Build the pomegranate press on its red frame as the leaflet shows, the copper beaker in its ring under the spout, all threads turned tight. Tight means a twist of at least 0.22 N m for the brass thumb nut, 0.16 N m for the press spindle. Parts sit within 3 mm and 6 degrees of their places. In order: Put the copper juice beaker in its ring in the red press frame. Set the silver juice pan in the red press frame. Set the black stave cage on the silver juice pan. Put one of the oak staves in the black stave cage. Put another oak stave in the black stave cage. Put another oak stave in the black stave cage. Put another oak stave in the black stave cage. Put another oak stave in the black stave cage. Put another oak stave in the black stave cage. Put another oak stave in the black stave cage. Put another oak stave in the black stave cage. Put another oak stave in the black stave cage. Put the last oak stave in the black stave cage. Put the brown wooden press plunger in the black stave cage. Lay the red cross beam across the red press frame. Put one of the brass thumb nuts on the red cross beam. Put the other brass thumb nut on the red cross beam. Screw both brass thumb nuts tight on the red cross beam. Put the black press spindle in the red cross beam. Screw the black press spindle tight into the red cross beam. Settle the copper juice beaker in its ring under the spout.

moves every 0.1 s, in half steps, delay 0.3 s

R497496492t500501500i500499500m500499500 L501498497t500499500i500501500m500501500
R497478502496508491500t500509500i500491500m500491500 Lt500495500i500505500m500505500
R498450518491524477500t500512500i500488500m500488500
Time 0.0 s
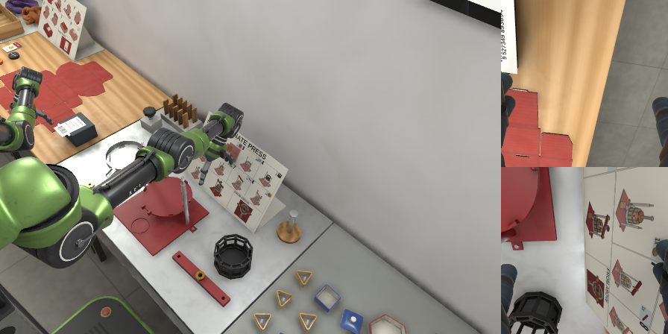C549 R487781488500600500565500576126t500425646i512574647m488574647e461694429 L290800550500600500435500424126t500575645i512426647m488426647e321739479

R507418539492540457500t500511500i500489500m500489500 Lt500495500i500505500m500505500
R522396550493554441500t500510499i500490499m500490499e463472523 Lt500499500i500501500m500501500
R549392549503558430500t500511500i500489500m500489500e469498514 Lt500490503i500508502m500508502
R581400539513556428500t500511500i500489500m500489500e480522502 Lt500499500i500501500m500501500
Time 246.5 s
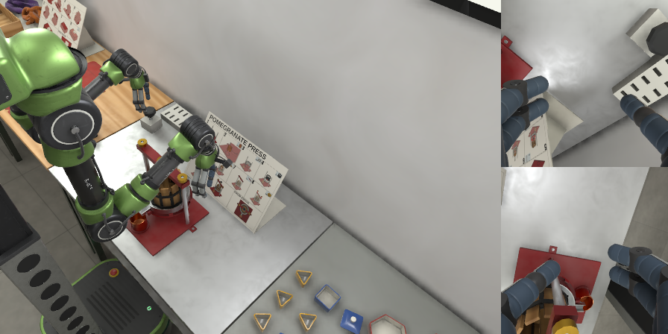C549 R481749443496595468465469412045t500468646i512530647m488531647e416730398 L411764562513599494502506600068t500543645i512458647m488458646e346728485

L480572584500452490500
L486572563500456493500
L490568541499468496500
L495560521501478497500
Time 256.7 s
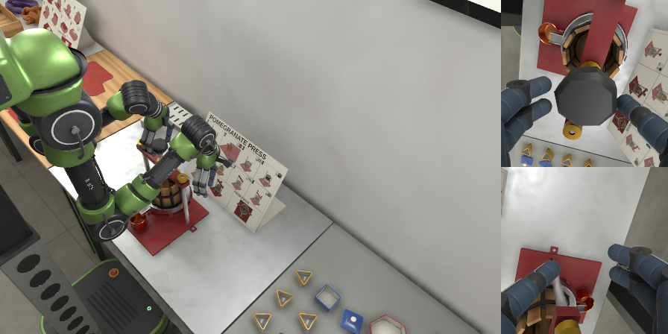C549 R482750443496595468465469412045t500468646i512530647m488531647e417730398 L442738476497600494554507584061t500540645i512461647m488461647e359726469

L447500442
L427500465t500493499
L416500495t500494499
L422502527
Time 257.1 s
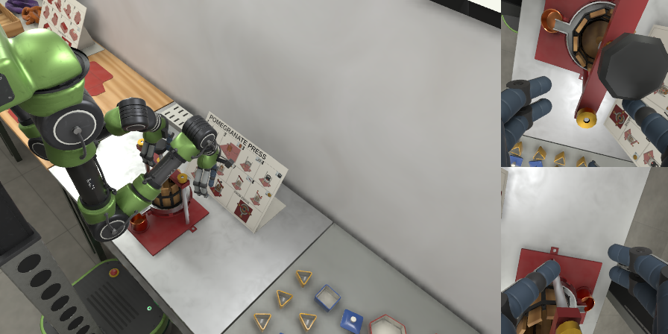C549 R483750443496595468465469412045t500468646i512530647m488531647e417730398 L443738464500600500551500586066t500545646i512461647m488461647e361726464

L436504552
L465504568t500503501
L491504574t500505501
L522504570t500507501
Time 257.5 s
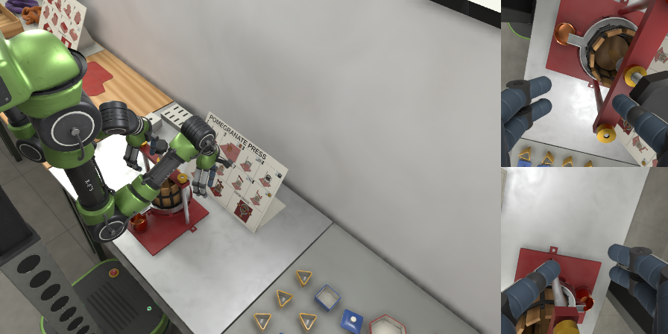C549 R482749443496595468465469412045t500468646i512530647m488531647e417730398 L430738462501600500551500586056t500535645i512461647m488461647e352728465

L547504557t500510501
L567504534t500510501
L578502507t500508500
L572504474
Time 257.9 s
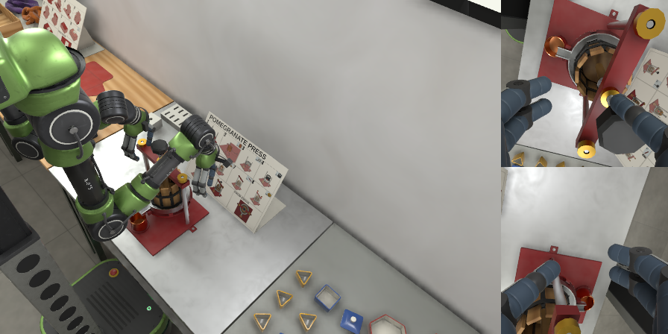C549 R482749443496595468465469412045t500468646i512530647m488531647e417730398 L428739474500600500550500587056t500535645i512461647m488461647e347729468

L558502450
R497498495 L529502433t500498500
L503500427t500497500
L473502433t500495500
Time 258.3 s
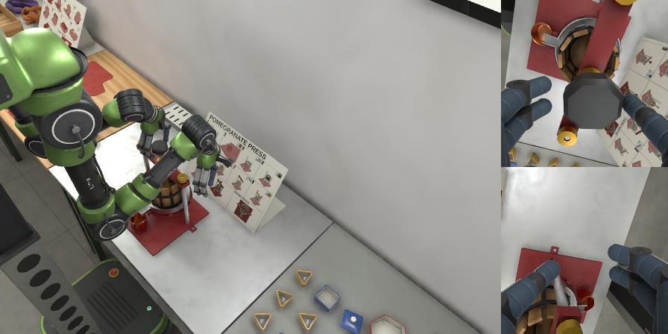C549 R483750443496595468465469412045t500468646i512530647m488531647e417730398 L441740475500600500550500587067t500545645i512461647m488461647e356727468

L450502445t500494500
L431502470t500492500
L417502496t500493500
L420502529
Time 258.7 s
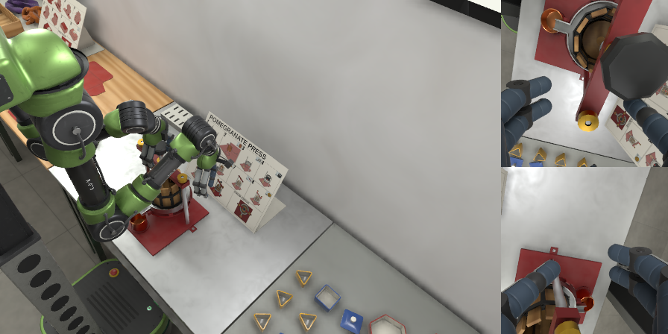C549 R483750443496595468465469412045t500468646i512530647m488531647e417730398 L442740463500600500551500586067t500546645i512461647m488461647e360726464

L436502552
L463504569t500503501
L492504576t500505501
L522504570t500508501
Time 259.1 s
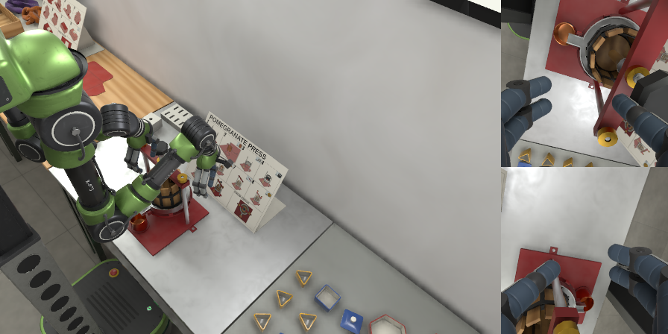C549 R482750443496595468465469412045t500468646i512530647m488531647e417730398 L431740462500600500551500586056t500534645i512461647m488461647e351728465

L548504559t500511501
L572504540t500511500
L582504521t500509500
L562502506
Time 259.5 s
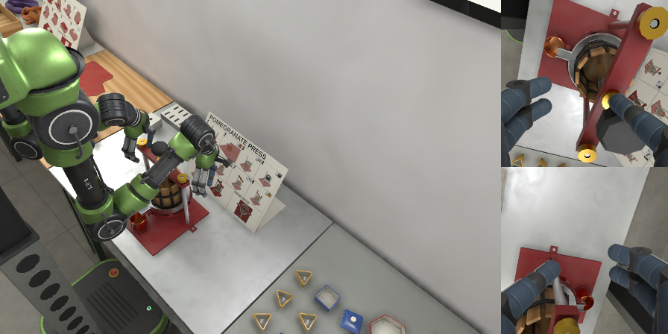C549 R482749443496595468465469412045t500468646i512530647m488531647e417730398 L428741473500600500550500586056t500534645i512461647m488461647e346729468

L532500500t500501500
Lt500497500
L496498501t500496500
Lt500496500
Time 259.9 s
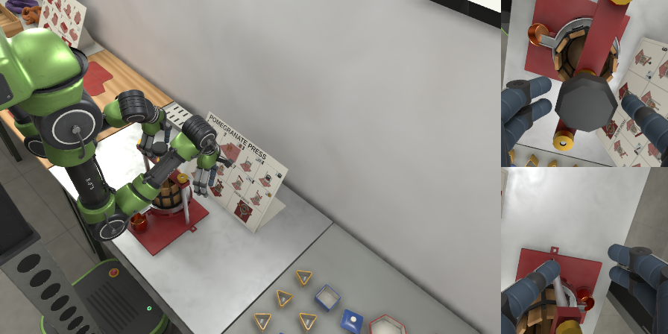C549 R483750443496595468465469412045t500468646i512530647m488531647e417730398 L440742477499600500550501586066t500545646i512461647m488461647e355727468

hold
hold
hold
L502500499
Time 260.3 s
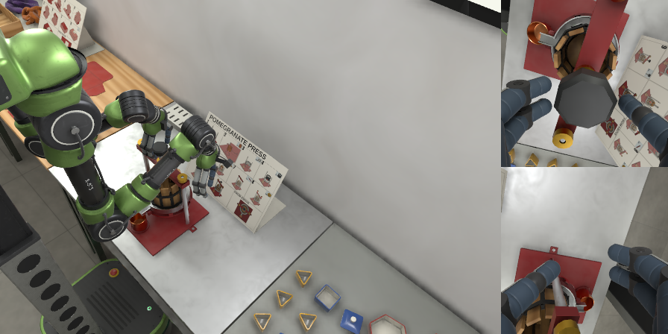C549 R482750443496595468465469412045t500468646i512530647m488531647e417730398 L440741477500600500551500586063t500541646i512461647m488461647e356727468

hold
hold
hold
hold
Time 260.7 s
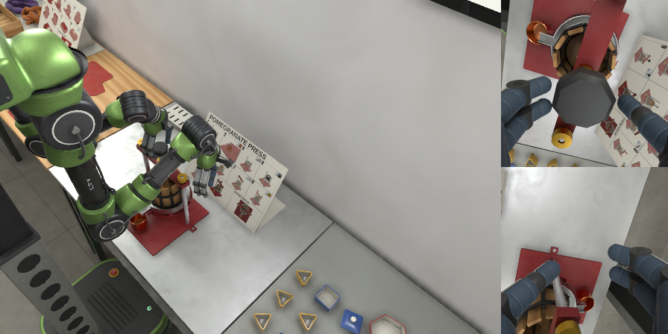C549 R482750443496595468465469412045t500468646i512530647m488531647e417730398 L441741477500600500551500586062t500541646i512461647m488461647e356727468

L509498474
L518500449
L515500427
L501500421
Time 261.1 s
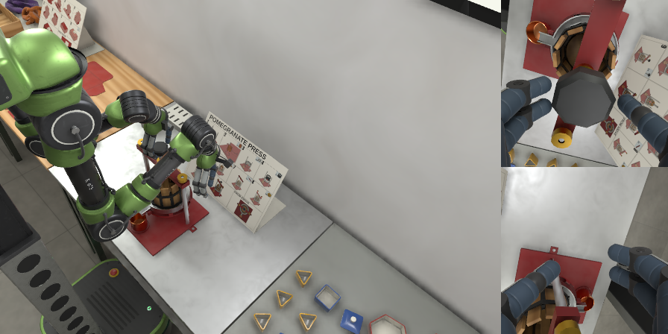C549 R482750443496595468465469412045t500468646i512530647m488531647e417730398 L441742477500600500551500586062t500541646i512461647m488461647e356727468

L474500428t500497500
L449502440t500495500
L428502467
L418502494t500495499
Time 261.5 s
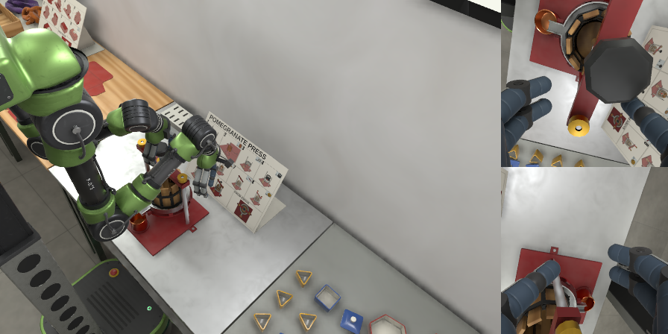C549 R483750443496595468465469412045t500468646i512530647m488531647e417730398 L444742467500600500551500586065t500544646i512461647m488461647e359726465

L422502527
L436502552t500502500
L463504569t500505501
L492504576t500507501
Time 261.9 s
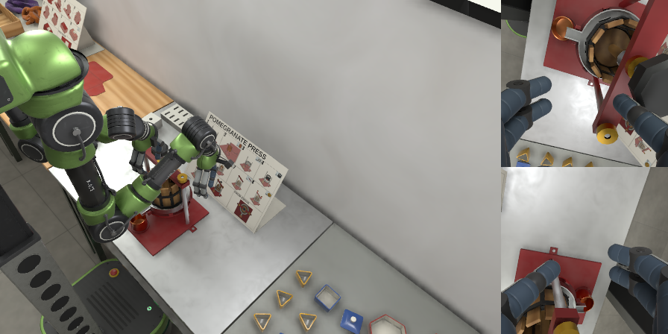C549 R482750442496595468465469412045t500468646i512530647m488531647e417730398 L434742460500600500552500586057t500535645i512461647m488461647e353728465

L523504569t500509501
L548504559t500512501
L570504534t500513501
L581504508t500510500
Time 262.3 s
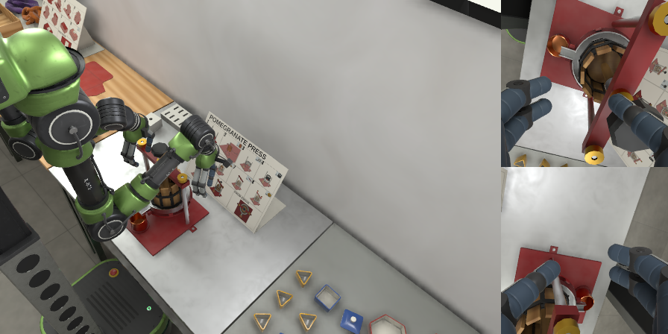C549 R482749443496595468465469412045t500468646i512530647m488531647e417730398 L427742471500600500551500586053t500531645i512461647m488461647e345729467

L572504474
L556502451t500501500
L528500435t500496500
L502500428t500494500
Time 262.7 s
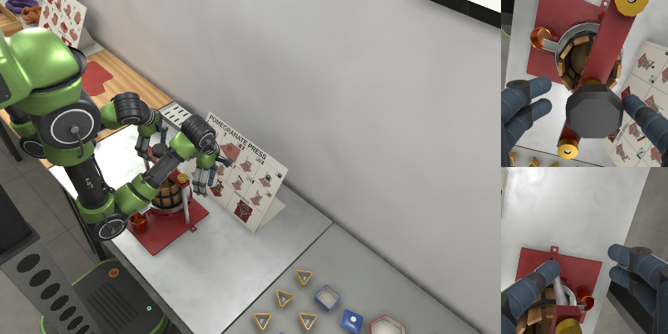C549 R482750444496595468465469412045t500468646i512530647m488531647e417730398 L438743477500600499550501586067t500546645i512461647m488461647e352728468

L472500434
L451502446t500494500
L431502470t500494500
L419502495t500495500
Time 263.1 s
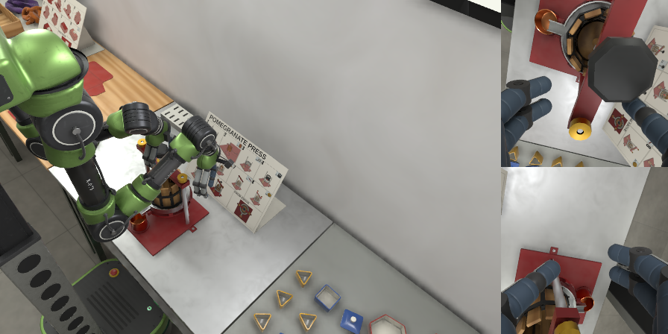C549 R482750443496595468465469412045t500468646i512530647m488531647e417730398 L444744466500600500551500586066t500545645i512461647m488461647e359726465

L421502526t500498500
L435502550t500502500
L463504569t500504500
L490504577t500506501
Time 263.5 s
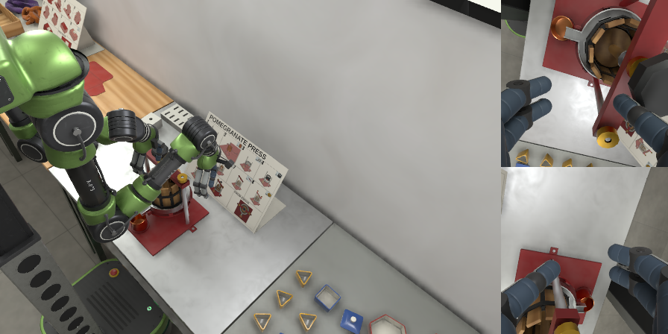C549 R483750442496595468465469412045t500468646i512530647m488531647e417730398 L434744460500600500552500586057t500536645i512461647m488461647e352728465

L523504572t500509501
L548504559t500511501
L570504534t500511501
L579504506t500509500
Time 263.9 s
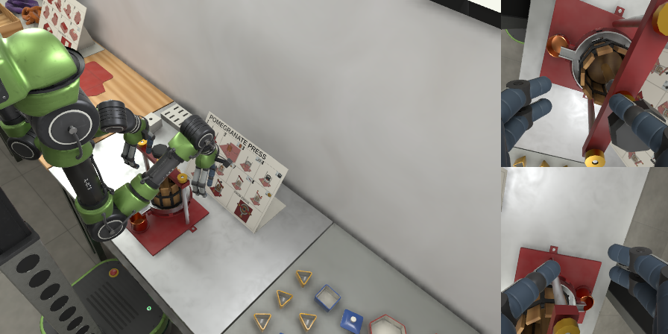C549 R481749443496595468465469412045t500468646i512530647m488531647e417730398 L427744471500600500551500586054t500532645i512461647m488461647e344729468

L572504474
L556502451
L529500436t500497500
L503498430t500495500
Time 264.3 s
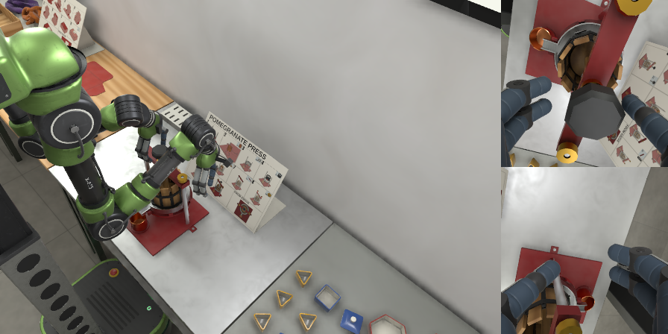C549 R482750444496595468465469412045t500468646i512530647m488531647e417730398 L438745476500600499550501586067t500545646i512461647m488461647e351728468

L473500436
L451502446t500495500
L432502469t500494500
L418502494t500494500
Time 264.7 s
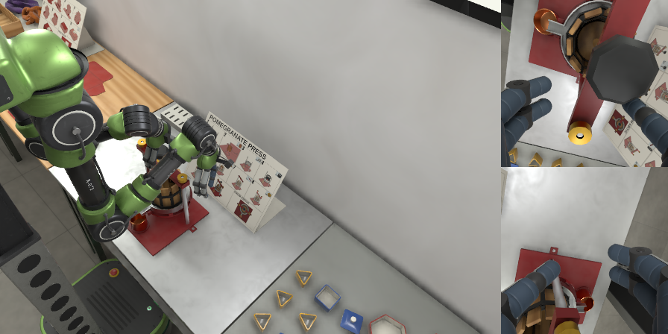C549 R482750443496595468465469412045t500468646i512530647m488531647e417730398 L444746466500600500551500586066t500545645i512461647m488461647e358727465

L412502524
L419502549
L446502574t500504500
L481500586t500505500
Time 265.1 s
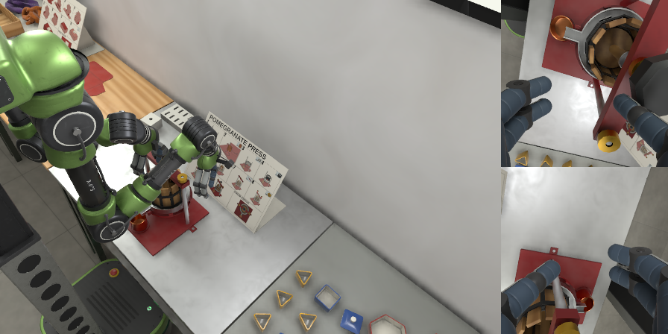C549 R483750442496595468465469412045t500468646i512530647m488531647e417730398 L434746460500600500552500586057t500536645i512461647m488461647e351728465

L525498582
L554498567
L577498537
L581498508
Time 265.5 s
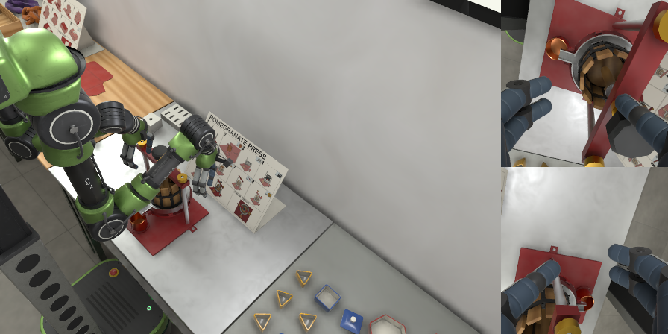C549 R482749443496595468465469412045t500468646i512530647m488531647e417730398 L426746472500600499551500586060t500539645i512461647m488461647e341730468

L560498495
L532498493
hold
hold
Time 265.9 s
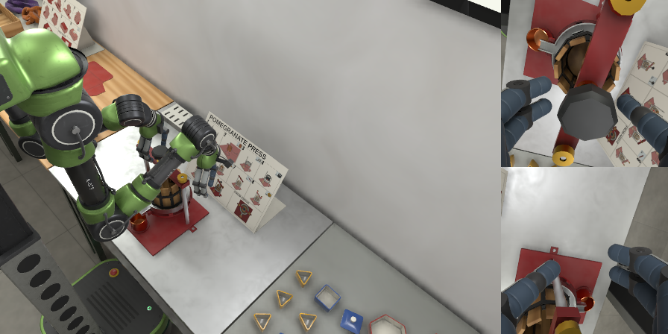C549 R482750443496595468465469412045t500468646i512530647m488531647e417730398 L439746478500600499551501586061t500540645i512461647m488461647e351728469

hold
hold
hold
L497500499
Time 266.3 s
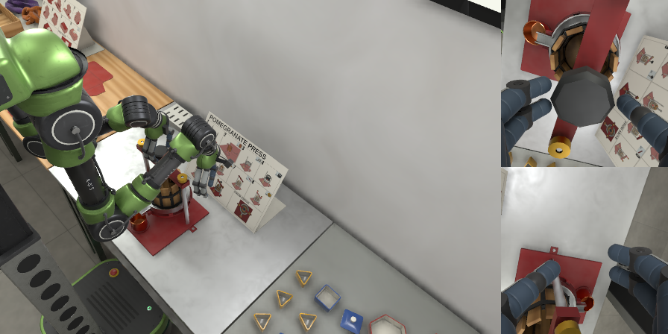C549 R482750443496595468465469412045t500468646i512530647m488531647e417730398 L441746478500600500551500586061t500540645i512461647m488461647e355727468

L494500499
hold
hold
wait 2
L509498474
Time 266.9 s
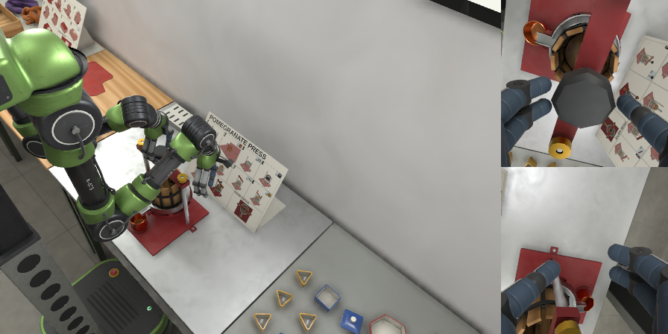C549 R482750443496595468465469412045t500468646i512530647m488531647e417730398 L441746477500600500551500586061t500540645i512461647m488461647e354728468

L520498448
L517498425
L500500420
L473500426t500496500
L448500439t500494500
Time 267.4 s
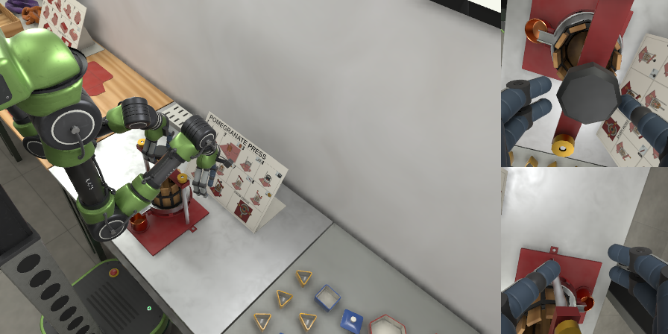C549 R482750443496595468465469412045t500468646i512530647m488531647e417730398 L442746475500600500551500586063t500541645i512461647m488461647e356727467

L424500460t500493500
L410500482
L410500518t500498500
L426500551t500501500
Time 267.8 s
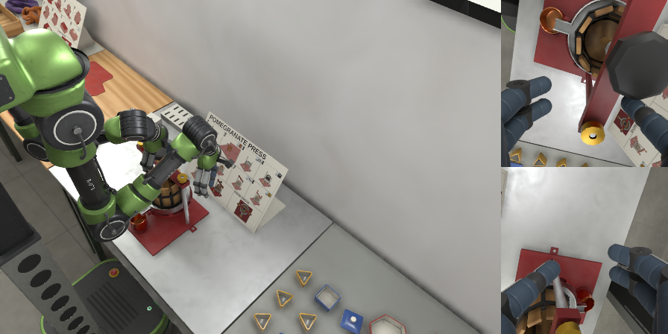C549 R483750443496595468465469412045t500468646i512530647m488531647e417730398 L442746462500600500551500586064t500543646i512461647m488461647e355727465

L459500577t500502500
L490500587
L525498582t500502500
L554498567
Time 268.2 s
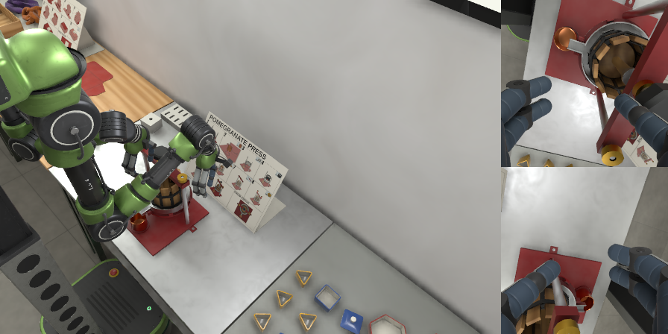C549 R482749443496595468465469412045t500468646i512530647m488531647e417730398 L428746463500600500551500586059t500537645i512461647m488461647e344729467

L577498537
L582498509
L560498495
L532498493
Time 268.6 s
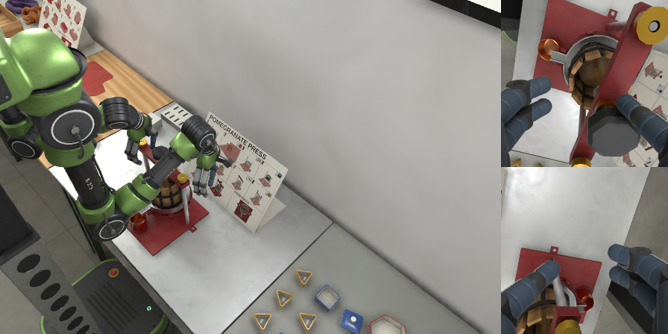C549 R482750443496595468465469412045t500468646i512530647m488531647e417730398 L429747476500600499551501586061t500540645i512461647m488461647e344729469

hold
hold
hold
hold
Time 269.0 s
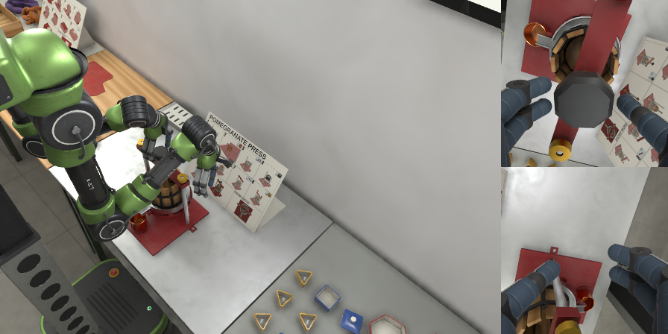C549 R482750443496595468465469412045t500468646i512530647m488531647e417730398 L441746478500600500551501586061t500540645i512461647m488461647e354728468

hold
L498502501491482504500
L499504503484468509500t500496500i500504500m500504500
L499504503486468507500t500495500i500505500m500505500
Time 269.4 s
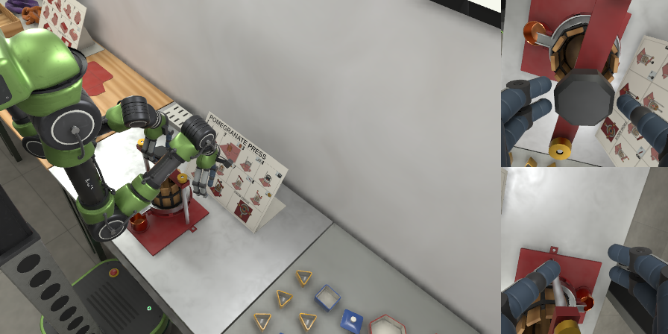C549 R482750443496595468465469412045t500468646i512530647m488531647e417730398 L441746478500600500551500586061t500540645i512461647m488461647e354728468

L498500501491488504500t500495500i500505500
L497500499497540502500t500495500i500505500m500505500
L497500499498592501500t500489498i500509499m500508499
L497500499500630500500t500477493i500518496m500517496
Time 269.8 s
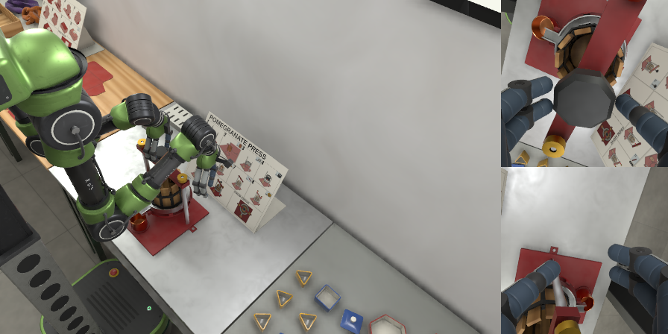C549 R482750443496595468465469412045t500468646i512530647m488531647e417730398 L441747478497600493539507592057t500537645i512463647m488464647e357727469

L497500499501636497500t500479494i500516496
L497498499501602497500t500494499i500505499m500505499
L497498499501550497500t500503501i500498500m500498500
L496498501499474498500t500504501i500496501m500497501
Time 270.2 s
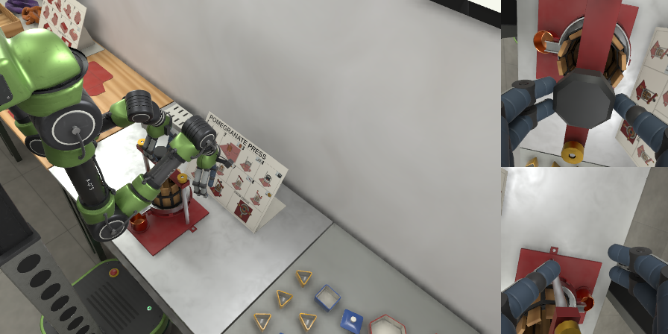C549 R482750443496595468465469412045t500468646i512530647m488531647e417730398 L441747478493600493570510571051t500534645i512466647m488467646e355727470

L495498503500412500500t500505500i500496500m500496500
L497498502500370500500i500496500m500496500
L498498501502362499500t500495500i500505500m500505500
L499498498502398499500t500495500i500505500m500505500
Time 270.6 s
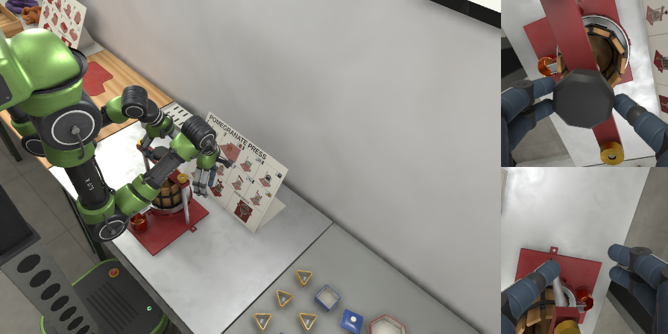C549 R482750443496595468465469412045t500468646i512530647m488531647e417730398 L441747477492600496592509539055t500536646i512464647m488465647e352728470

L499498498502450499500
L497498499500528500500t500495499i500504499m500504499
L497500499500590500500t500483496i500513497m500513497
L497500499500630500500t500472491i500521495m500521495
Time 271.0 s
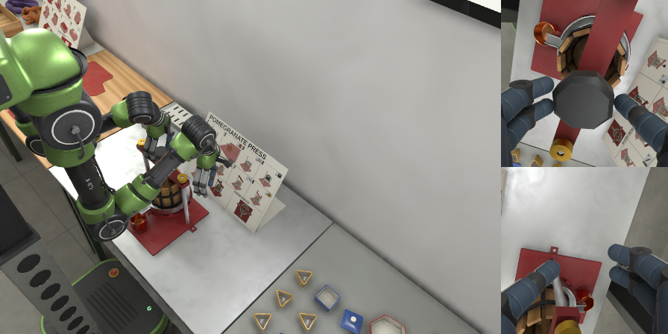C549 R482750443496595468465469412045t500468646i512530647m488531647e417730398 L441747478496600492544509589054t500536646i512465647m488465647e357727469

L499500498502638499500t500477493i500517496m500517496
L499498498501602497500t500493499i500505499m500505499
L497496499501550497500t500503501i500498501m500498501
L496496501499474498500t500504501i500497501m500497501
